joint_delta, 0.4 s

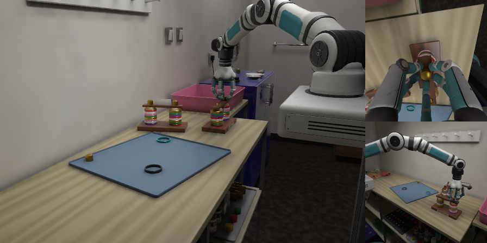R joints 47 62 52 0 66 -169, 553 -520 136, 0 0 -100, -54 84 0, 31, tips 0 -24 146, 22 -7 147, 14 19 146, -14 19 146, -22 -8 146. Torso joints 741. Base. Camera 36 965 443, 43 -86 -27, -89 -45 0

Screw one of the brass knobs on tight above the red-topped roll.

R501502495501504509492t500505500i495502500m497496500r502496500l504502500 B500500500
